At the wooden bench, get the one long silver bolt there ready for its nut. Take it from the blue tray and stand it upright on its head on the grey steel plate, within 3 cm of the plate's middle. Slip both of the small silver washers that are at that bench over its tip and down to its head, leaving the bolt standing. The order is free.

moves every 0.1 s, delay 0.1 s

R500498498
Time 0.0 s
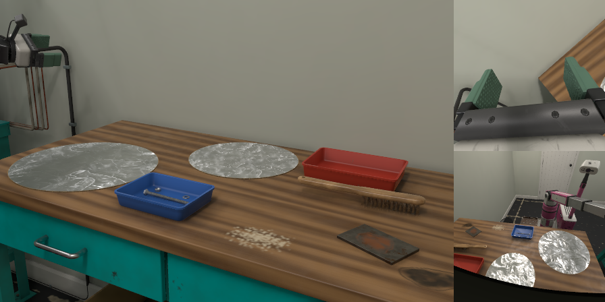C518 R381538610579507561553540426094e341540556

R505500493500501502500
R512503485499503504492
R520507474498505507500
R527510466497507510494
R532512461497508512500
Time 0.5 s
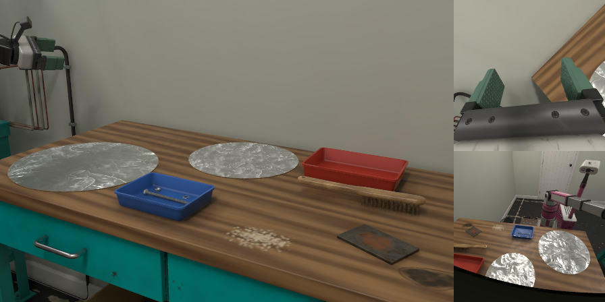C518 R387541603581514556546542422080e344540552

R533514458497508513494
R534515456496508513500
R534515457496509514495
R535514457496509514500
R534514457496508514494
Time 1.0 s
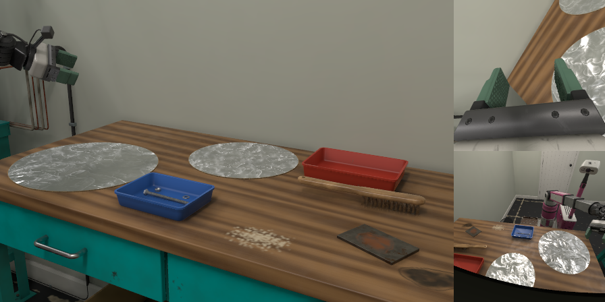C518 R405550581583538542523545414069e358538538

R533514456496508514500
R533514457496508514494
R533514457496508514500
R533514457496507515495
R533514457497507515500
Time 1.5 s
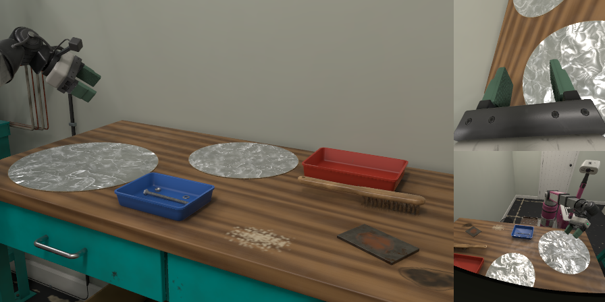C518 R423558559575561527499542409052e377536524

R532514457497507515494
R532514457496507515500
R532513457496506515494
R532513457497506515500
R532514457498506515494
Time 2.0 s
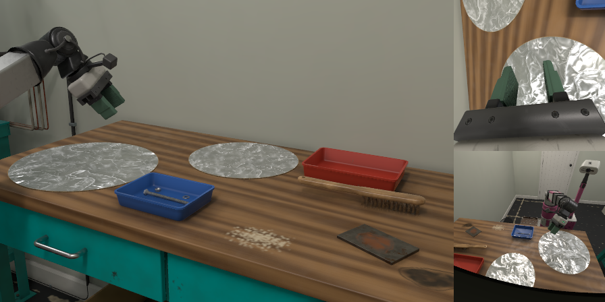C518 R440566537557581515478532408040e399535509

R532514458498506516500
R531513458498505516495
R531513458498505516500
R531513458498505516491
R531514459499504517500
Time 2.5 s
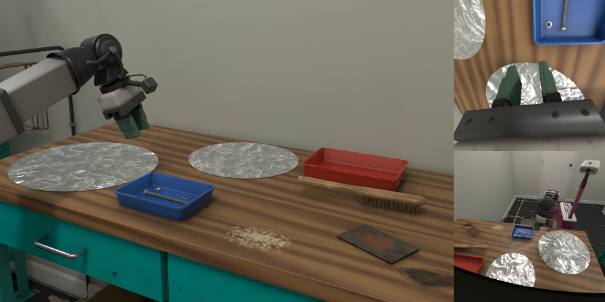C518 R457575515532594507461520410020e424536494

R530516460500504517500
R528518462500503516500
R525519466500502516500
R520518471500502514500
R516516477500501512500
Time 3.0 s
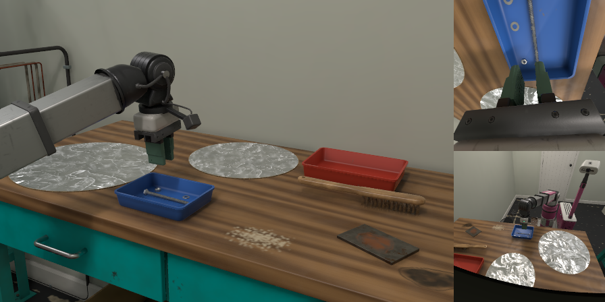C518 R472584496503600506452507412020e450542477

R511514483500501509500
R508510488500500507500
R504506493500500504500
R502502497
hold
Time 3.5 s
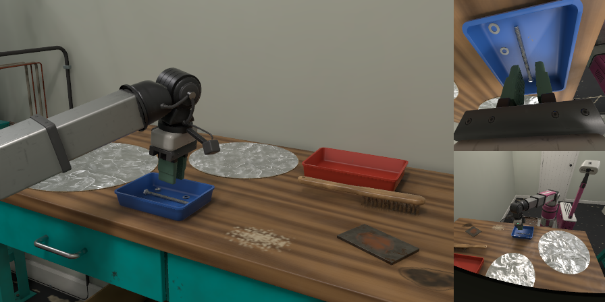C518 R476591489489599506451500413020e462548471

R500498499
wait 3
R500498499
hold
R500498498
hold
R500498499
R500499500500500501500
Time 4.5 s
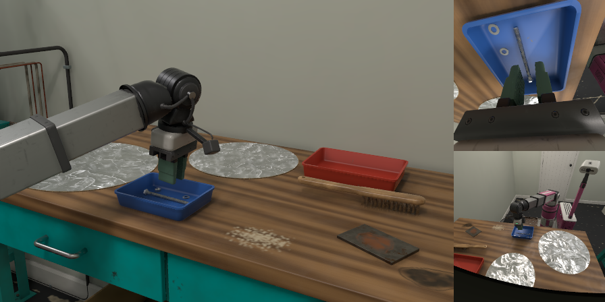C518 R476591489490599506451500413020e462548470

R499505502502500503500
R498511504503500505500
R498515505504500507500
R498516506504500508500
R497516505504499506500
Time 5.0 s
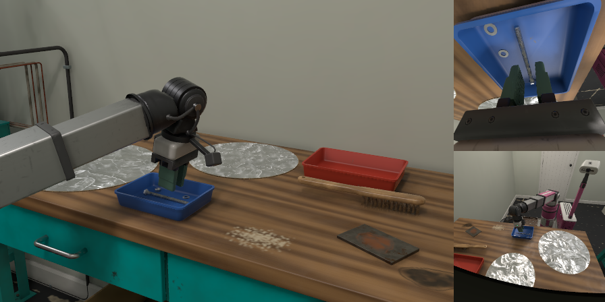C518 R476596491481598510451500413020e464552471

R497513504503499504500
R497510502
R498508501
R499504500
R500501499
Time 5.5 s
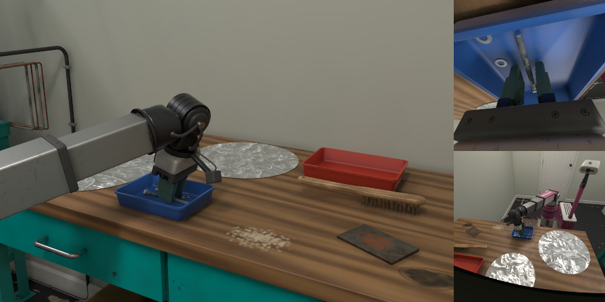C518 R474603493476596513452500412020e466559471

hold
hold
R500499499500500501480
hold
R500498499
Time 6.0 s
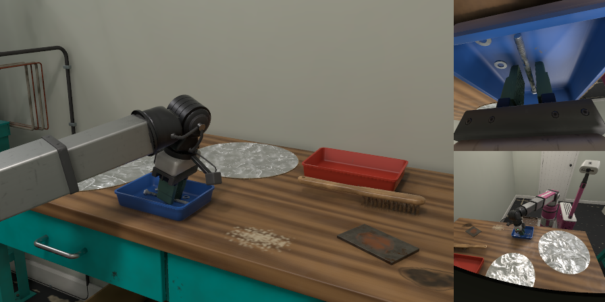C518 R474603493476596513452500412018e466560471

hold
hold
R500492499
R500481499
R505470497500501497500
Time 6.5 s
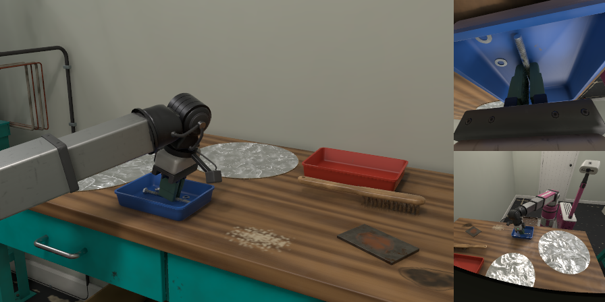C518 R474601493476596513452500412007e466559471

R512462493500502493500
R526465487500504486500
R543476480499506477500
R553485476498506472500
R556489474496504470500
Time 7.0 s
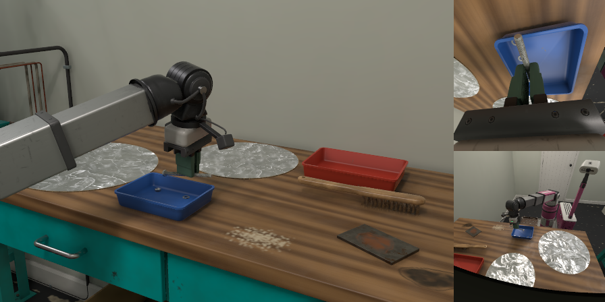C518 R488586487502599513447512416007e467545467

R557490473494503470500
R557490472493501470500
R556490473491500471500
R555489473490499471500
R556489473488497472500
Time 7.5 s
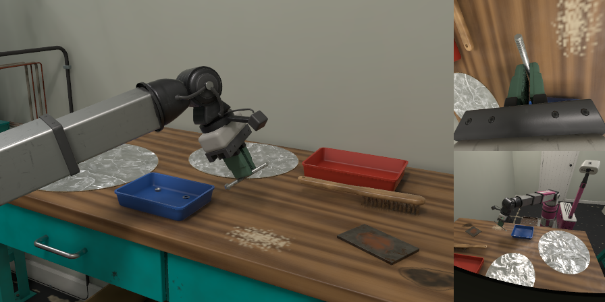C518 R518581474551586501456528415007e471545460

R555489472486496474500
R554488473485495475500
R554488473484494475500
R553490474483494477500
R553493474482493479500
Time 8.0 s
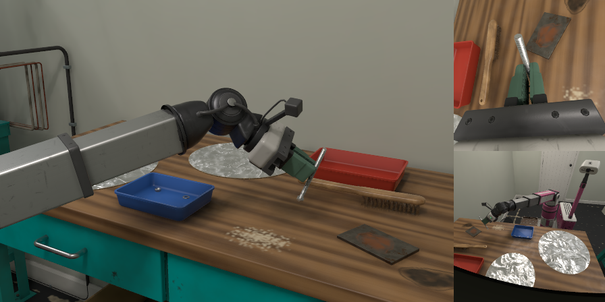C518 R546576460585552489476520405006e482554453

R549500476484493482500
R544509478487494486500
R535516483490496491500
R526521487494498495500
R516520492497499497500
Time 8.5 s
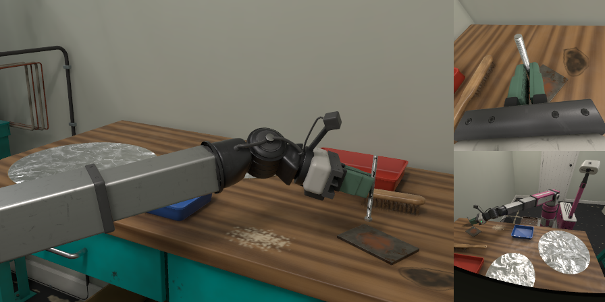C518 R569580449596527489488501401006e499567444

R510516494
R505510496
hold
hold
hold
R500499499
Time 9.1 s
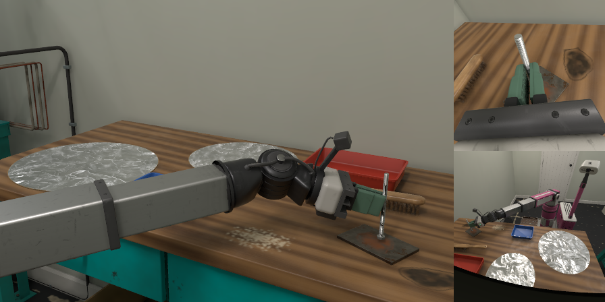C518 R573586447596525489489500401006e503575442

R500500499
R500501499
R500501499
R500501499
R499501499
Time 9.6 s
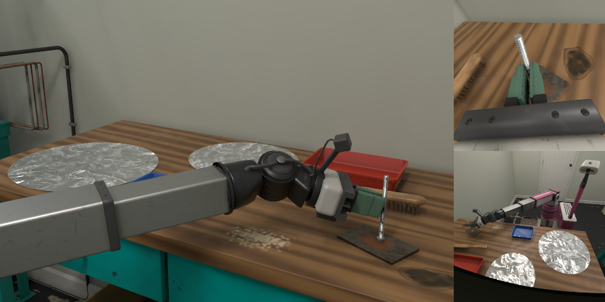C518 R573587447596525489489500401006e503576442

R499501499
R500501499
R500501499
R500499499
hold
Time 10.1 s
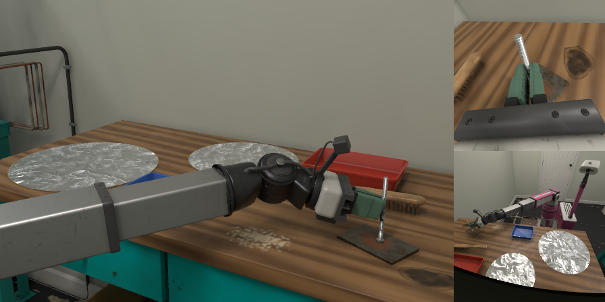C518 R573588447596524489489500401006e503577442

hold
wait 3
R500499499500500500525
hold
hold
hold
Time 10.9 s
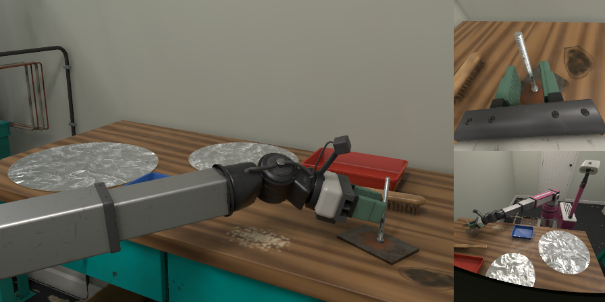C518 R573588447596524489489500401031e503577442

hold
hold
hold
R490494501501500501500
R479489503501500502500
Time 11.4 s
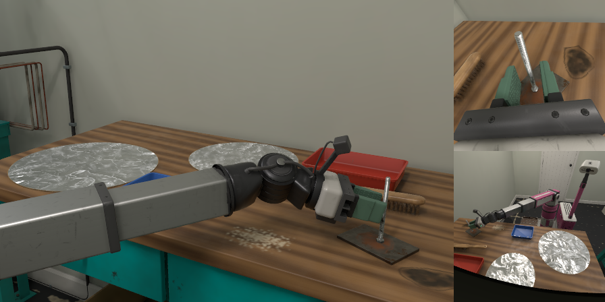C518 R573588447596525489489500401031e503577442

R470481506502502504500
R466476509504503508500
R462479514506503513500
R460485518506502517489
R460493520505500518500
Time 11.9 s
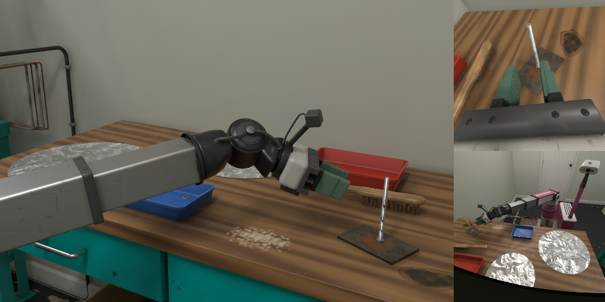C518 R555579453591540488484505401031e490564446

R460500521505499519500
R461504520504497519500
R462505521504495519500
R461505522503494518500
R459505523502493517500
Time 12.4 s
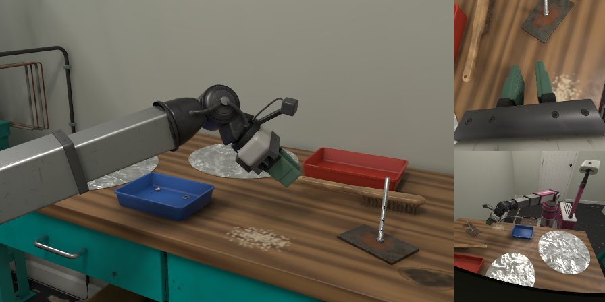C518 R534580464573569495487507401020e479552453

R457506524501490517500
R455505525500488515500
R452505527499486513500
R451505528498484511500
R451505527497483508500
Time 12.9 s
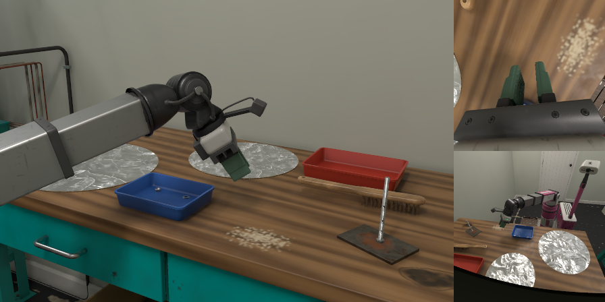C518 R510583478551586508507505400020e467547460

R451506527497483506500
R455509525497484506500
R461513522496485506500
R468516517497487506500
R475516513497490505500
